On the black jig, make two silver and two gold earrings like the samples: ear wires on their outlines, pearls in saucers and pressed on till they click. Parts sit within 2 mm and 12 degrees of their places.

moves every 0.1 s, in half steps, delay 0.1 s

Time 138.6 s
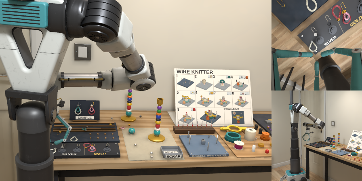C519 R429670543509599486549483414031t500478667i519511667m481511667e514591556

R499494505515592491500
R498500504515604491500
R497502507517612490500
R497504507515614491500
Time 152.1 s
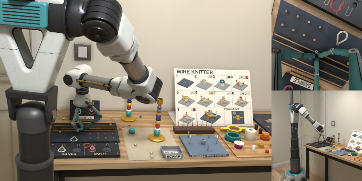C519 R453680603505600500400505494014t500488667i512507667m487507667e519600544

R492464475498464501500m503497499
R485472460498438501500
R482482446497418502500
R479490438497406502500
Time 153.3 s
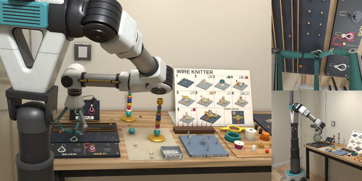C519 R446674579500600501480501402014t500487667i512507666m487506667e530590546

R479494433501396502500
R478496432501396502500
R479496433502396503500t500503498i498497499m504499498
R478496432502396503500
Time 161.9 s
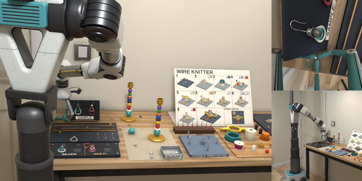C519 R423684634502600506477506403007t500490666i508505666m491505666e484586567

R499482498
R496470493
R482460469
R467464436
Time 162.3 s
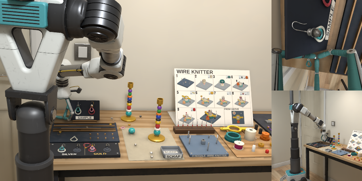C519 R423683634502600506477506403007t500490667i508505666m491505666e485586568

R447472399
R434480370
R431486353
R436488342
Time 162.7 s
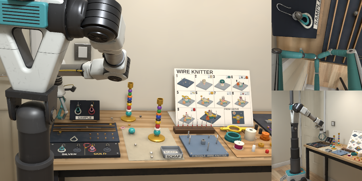C519 R417678621502600506477506403007t500490667i508505666m491505666e489588566

R456488337
R483488335
R523488340
R555488346
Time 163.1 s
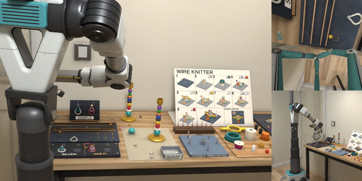C519 R409676597502600506477507403007t500490667i508505666m491505666e493594560

R585490358
R604490370
R613490381
R610492395
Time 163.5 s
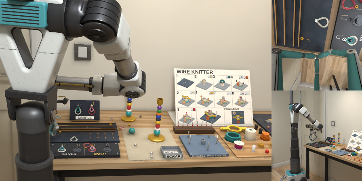C519 R420675574502600507477507403007t500490667i508505666m491505666e508599551

R588500417
R560508441t500502499m501499500
R532510464
hold
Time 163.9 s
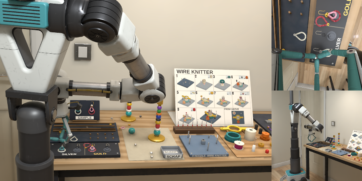C519 R436675560501600506477506403007t500490666i508505666m491505666e524598542

hold
hold
hold
R499498498
hold
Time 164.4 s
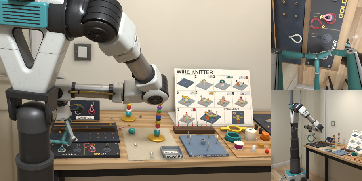C519 R438676558502600506477506403007t500490666i508505666m491506667e526598540

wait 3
R497504499
R497512499
R497518499
R498518497
R498512497
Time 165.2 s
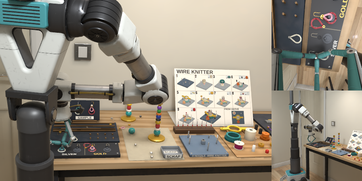C519 R437677558502600506477506403007t500490666i508505666m491506667e526598540

hold
R497502499
hold
hold
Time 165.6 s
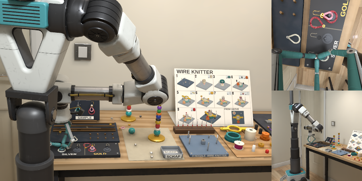C519 R438679558502600506477506403007t500490666i508505666m491506667e525599540

hold
hold
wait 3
Rt500501500i499499500
Ri500499500m501500500
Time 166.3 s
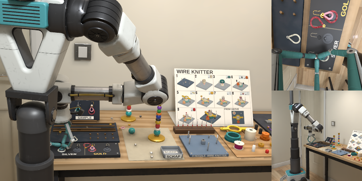C519 R437679558502600506477506403007t500490666i508505666m491506667e525599540

Rt500499500i501500500m499500500
Rt500498500i501501500m498501500
Rt500497500i502502500
Rt500497500i503502500m497502500
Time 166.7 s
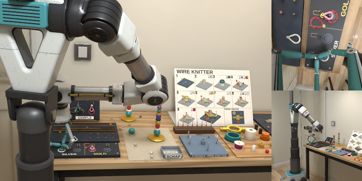C519 R437679558502600506477506403010t500488667i509505667m490506667e525599540

Rt500497500i503502500
Rt500498501
R499494498i502501501m499500501
R499482498
R501464502498502501500
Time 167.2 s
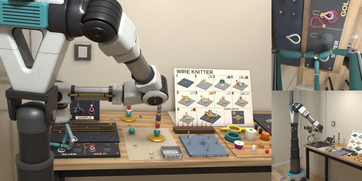C519 R437679558502600506477506403017t500485667i513508667m487508667e525599540

R508444516498512501500
R516430535497524502500
R527424556495538503500
R533426567492544502500
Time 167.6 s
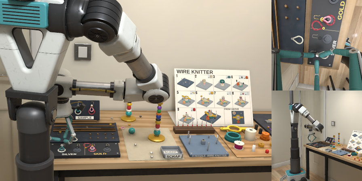C519 R438672560501600505472505404018t500485667i513508668m487507668e527597541

R530446561492540502500
R523468547494532501500
R514486527
hold
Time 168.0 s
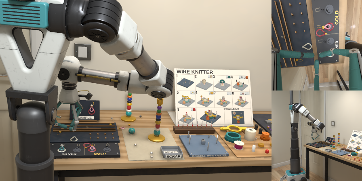C519 R443663569500600501452501412018t500485667i513508668m487507668e530593543

R499496503500504500500
hold
hold
hold
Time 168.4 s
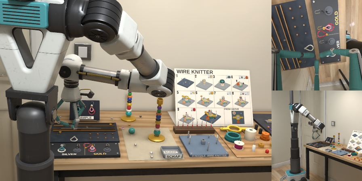C519 R444662571500600500448500414018t500485668i513508668m487507668e531592543

hold
Rt500499501i501500501m499501501
Rt500488512i509505512m491505512
Rt500462528i531518528m469518528
Rt500437529i548528529m452528529
Rt500438517i552530518m448530518
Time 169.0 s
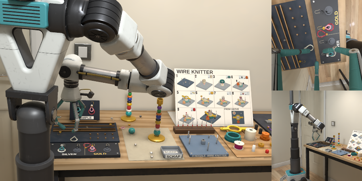C519 R444662571500600500448500414070t500457691i535520690m465520690e531592543

Rm467519505
Rt500484499i520512499m480512499
hold
hold
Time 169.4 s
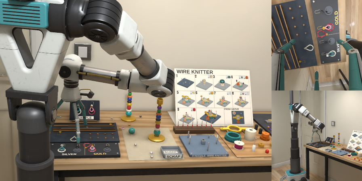C519 R444662571500600500448500414175t500405700i581547700m419547700e531592543

R499484498
R497470499t500502500i498498500m502499500
R499458503500502500500t500508500i493496500m507496500
R501454506500504500500t500512500i490494500m510494500
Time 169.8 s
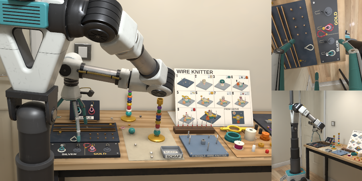C519 R444660571500600500448500414175t500406700i581547700m418547700e531592543

R508462516500512500500t500511500i490494500m509494500
R513474525500518500500t500511500i491494500m509494500
R517488532500524500500t500511500i491495500m509495500
R517494536500526500500t500511500i491495500m509495500
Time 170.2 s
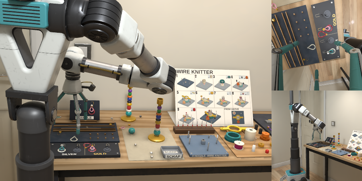C519 R446655574500600500443500418145t500421700i568539700m431539700e532590545

R517498536500526500500t500511500i490495500m509495500
R517498536500526500500t500511500i491495500m509495500
R520498537499526498500t500511500i491494500m509495500
R518498538502528499500t500511500i490494500m509495500
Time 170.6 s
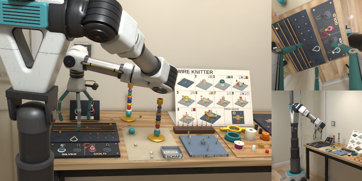C519 R449654580500600500432500427117t500436700i556533700m443533700e533589545

R518498538502528499500t500511500i490494500m510494500
R517498536500528500500t500511500i490495500m510494500
R518498538500526500500t500511500i490494500m510494500
R520498537500526500500t500512500i490494500m510494500
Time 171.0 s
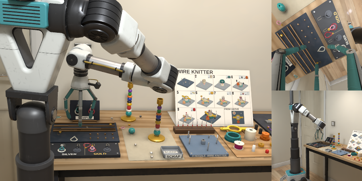C519 R452654586500600500421500438088t500451700i544525700m455526700e533588545

R518498538502526499500t500512500i490494500m510494500
R518498538502528499500t500512500i489494500m511494500
R517498536500528500500t500513500i489494500m511494500
R518500538500528500500t500513500i489494500m511494500
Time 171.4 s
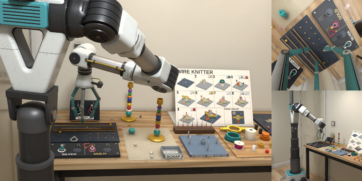C519 R455654592500600500413500450058t500467700i531518700m468518700e533588545

R517500536500526500500t500513500i489494500m511494500
R517500536500526500500t500513500i489494500m511493500
R518500538502526499500t500506500i489494500m511493500
R518500538502528499500t500506500i495497500m505497500
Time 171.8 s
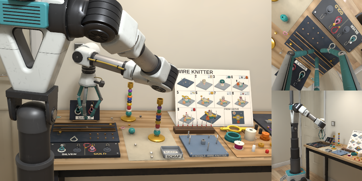C519 R458655598500600500407500463025t500484700i517510700m482510700e533588546

R520502537502528499500i495497500m506497500
R518500538500528500500t500505498i496497498m505498498
R517502536500526500500t500505498i493496498m507496498
R517502536500526500500t500499500i499500500m501499500
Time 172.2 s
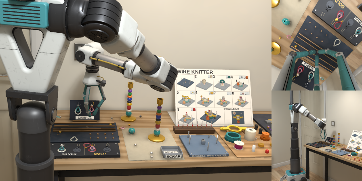C519 R461655604500600500402500478010t500489699i510506699m490506699e532588546

R518502538500526500500t500498501
R518502538500526500500m498501501
R520504537502526499500
R520504537502528499500i501500500
